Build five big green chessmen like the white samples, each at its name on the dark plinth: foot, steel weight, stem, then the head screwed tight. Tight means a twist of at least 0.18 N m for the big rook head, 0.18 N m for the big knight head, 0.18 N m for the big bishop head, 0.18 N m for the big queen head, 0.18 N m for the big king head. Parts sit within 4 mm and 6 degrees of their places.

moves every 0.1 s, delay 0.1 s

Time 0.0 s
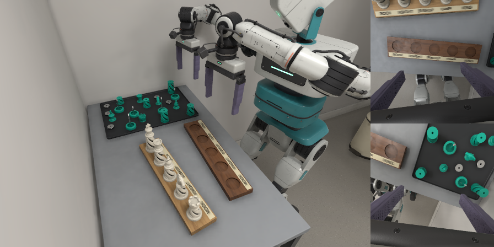C539 R498625505500600500442500582128e528571573 L528612416500600500442500582128e588565375

hold
B500500505
B502500517
B503500533
R499500498 L500500498 B504500548
R500500498 B505500559
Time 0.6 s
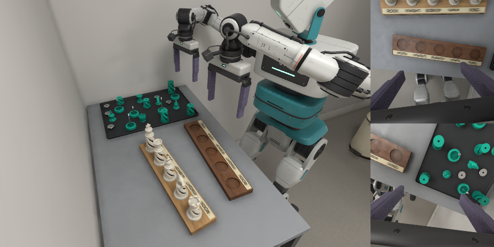C539 R495625496500600500437500577128e522571568 L532612409500600500437500577128e593565373

L501500499 B506500565
B506501567
B506501564
B505500555
B504500543
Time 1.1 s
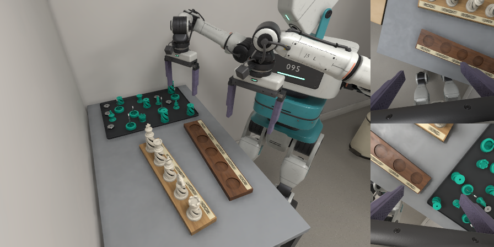C539 R492625462500600500420500560128e500571538 L549612386500600500420500559128e616565367

B503500529
R500500501 L499500501 B501500513
hold
R499500502
hold
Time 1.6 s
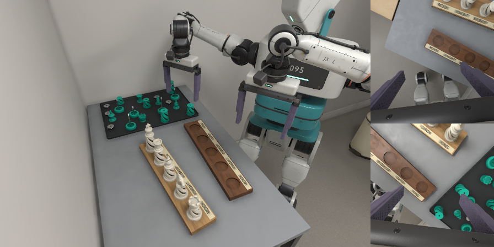C539 R492625453500600500416500554128e494571526 L554612381500600500416500554128e625565366

hold
L500500500
hold
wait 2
L508500482500495500500e513493496
L517500464500490500500e524492490
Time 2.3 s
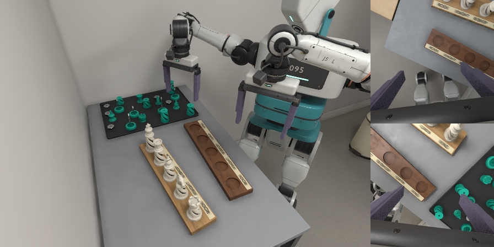C539 R492625453500600500416500554128e494571527 L554612381500600500415500553128e625565366

L523500458500489500500e527498487
L524500459500489500500
L524500461500489500500
L526500462500489500500
L528500463500488500500
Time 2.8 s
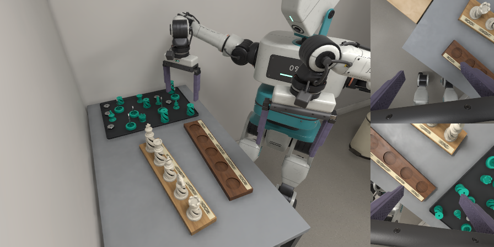C539 R492625453500600500416500554128e494571527 L567612359500600500406499534128e639564360

L530500464500488499500e526501493
L531501466499489499500
L532500468499489500500
L534500469500489500500
L533500472500490499500
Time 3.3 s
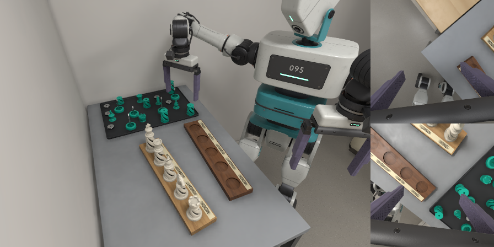C539 R492625453500600500416500554128e494571527 L583612341500600500401500514128e654566356

L520500483500493499500
L506500495
L500500500
hold
hold
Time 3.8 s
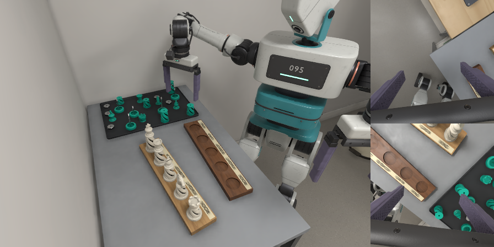C539 R492625453500600500416500554128e494571527 L592612334500600500400500504128e660567355

R501500499
R504501497499502498500
R508502495498504496500
R512504492497506494500e501499501
R517504488495508492500e502497501
R521503485495510490500e501497500
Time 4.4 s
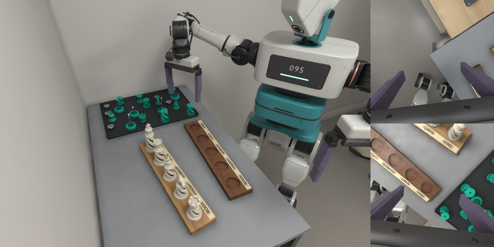C539 R495626450506600497419506558128e494571526 L592612334500600500400500504128e660567355

R525502483494512487500e502497502
R528501480494515485500e502497502
R530498477494519483500e502498502
R531496474494522480500e503496502
R530491471495525477500e502498503
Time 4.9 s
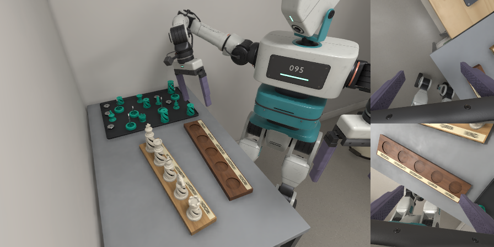C539 R508627442525596485438528573128e495569527 L592612334500600500400500504128e660567355

R527486468496529474500e503497503
R523483465497533471500e504496504
R516479462498536469500e504497505
R505475460500539466500e504497505
R492474460501542463500e505496505
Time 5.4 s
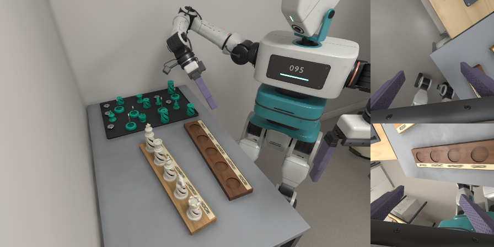C539 R524619422552572453513547587128e497565528 L592612334500600500400500504128e660567355

R477475461502545460500e506496506
R462478465504547458500e506496506
R448483471505550455500e506496506
R440488479504551451500e507496507
R441493487503549449500e506497506 L500500500
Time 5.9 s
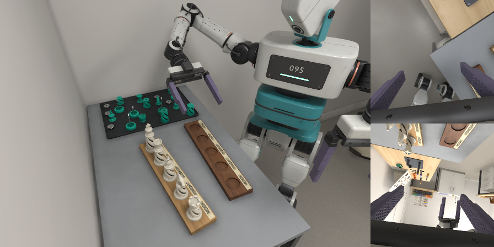C539 R508606402535540416593494536128e500562531 L592612334500600500400500504128e660567355

R449496493502544449500
R462497497500539449500
R471498499498535449500
R473500502497535448500
R468503507496536449500
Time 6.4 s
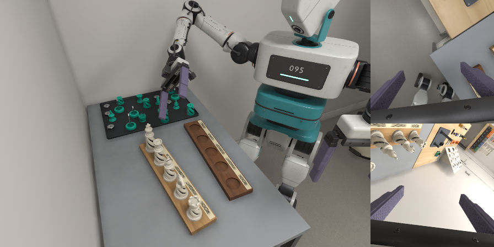C539 R485604398497531405554420472128e502561533 L592612334500600500400500504128e660567355

R461505513495537455500
R454507520496536462500e496511504
R450509528498534468500e497512505
R450511535500532472500e497516507
R455515540503529473500e495521506
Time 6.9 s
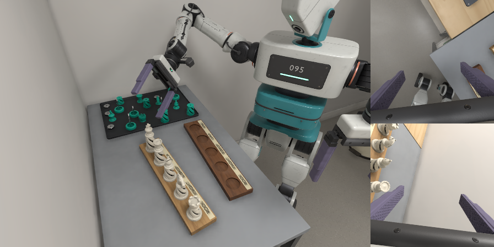C539 R461607407461544419448417480128e501564534 L592612334500600500400500504128e660567355

R466519542504525473500e494523504
R480521539505519473500e494523503
R494520534506514473500e494522502
R506519530506509473500e494521500
R513517528506506475500e495515498
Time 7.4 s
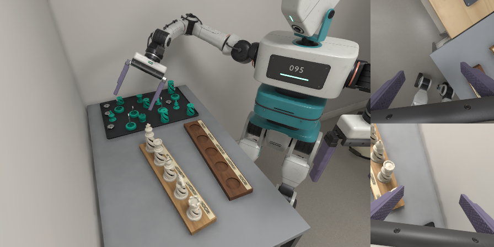C539 R446617428462572442410457505128e499576537 L592612334500600500400500504128e660567355

R516514530508505477500e497510499
R514512538510506479500e500504501
R510511547512509482500e504498505
R505509557516512486500
R502506564518515489500
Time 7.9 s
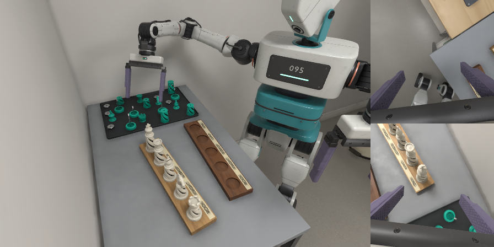C539 R453624445489589456401494513128e499580538 L592612334500600500400500504128e660567355

R500503564518516492500
R500499558517515494500
R501497550515514496500e509487504
R502495541512512497500
R502495532509509498500
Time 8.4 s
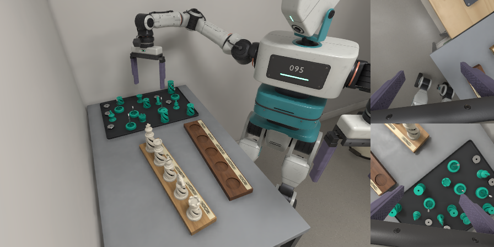C539 R454626479498599489410503543128e505570542 L592612334500600500400500504128e660567355

R503496524507506498500
R502498515505504498500
R500499506
hold
R500500501
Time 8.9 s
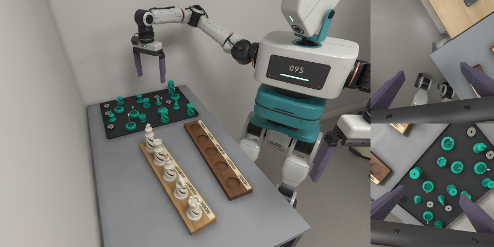C539 R455624490500600500415501552128e507567543 L592612334500600500400500504128e660567355

hold
hold
Re502493499
Re507479495
Re511469491
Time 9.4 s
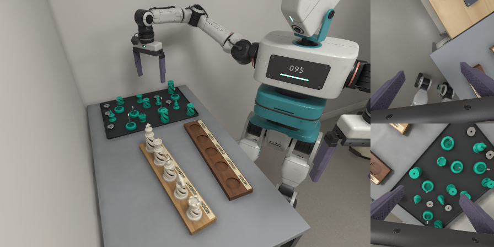C539 R455624490500600500415500552128e508566543 L592612334500600500400500504128e660567355

Re512467488
Re512467485
Re512468483
Re511470481
Re509475481
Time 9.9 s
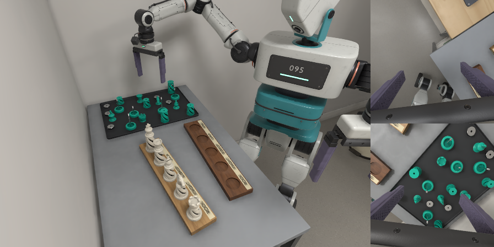C539 R455624490500600500415500552128e514548535 L592612334500600500400500504128e660567355

hold
hold
hold
R479497500500500501460e484513498 L488490486495500505500
R457494499501500501460e470521489 L476480471491500510500
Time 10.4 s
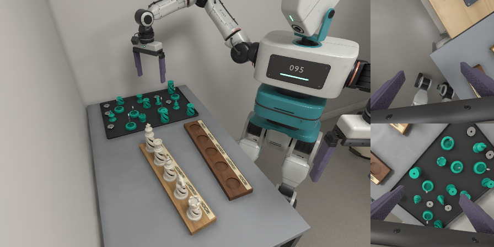C539 R455624490500600500415500552128e516542531 L592612334500600500400500504128e660567355

R449495500501500500460e465520477 L471476467490500512500
R451496500e468518471 L471476467489500512500
R459501500500500501460e474517473 L473476467488500512500
R469508500500500501460 L472475467489500512500
R482507500500500501460 L472474467489500513500e492495503
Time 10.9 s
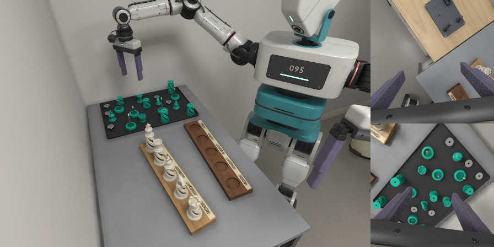C539 R431622490501600500415500552082e500552519 L578600316480596481402481506128e655564357

R494503500500500501461 L472475467489500513500e493493504
L473475468488500512500e490496503
L474476470489500511500e489499503
L484485481493500507500
L495495493
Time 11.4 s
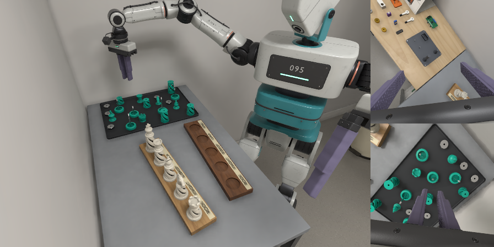C539 R427623490500600500415500552022e497555516 L563586299460584463408462512128e648561359

R500499500
hold
R499503500
R499518500
R498534500
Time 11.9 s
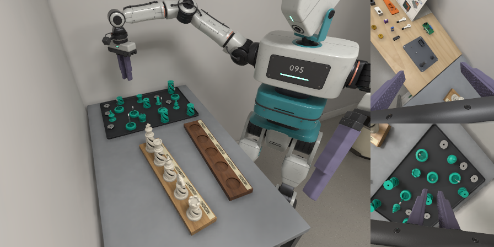C539 R426624490500600500415500552022e497555516 L562585297458582461409460513128e648561359

R498539500
R499537500e496511504
R500535500e496510502
R500535500e496512503
R500535500e495513502
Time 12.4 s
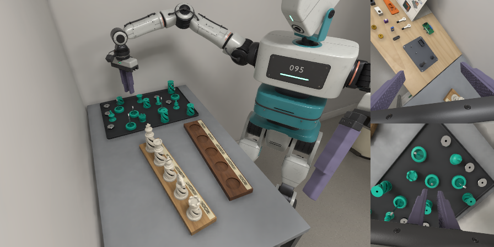C539 R426643490500600500415500552022e494562517 L562585297458582461409460513128e648561359

R500535500
R499534500
R499534499
R500530500
R500523500
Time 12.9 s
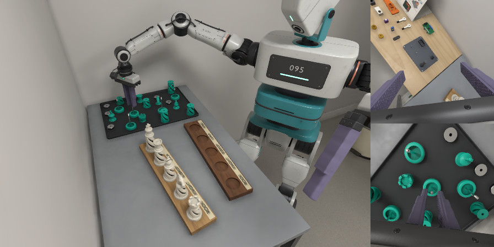C539 R426663490500600500415500552022e490570517 L562585297458582461409460513128e648561359

R500513500
hold
hold
hold
R500500500500500500478
hold
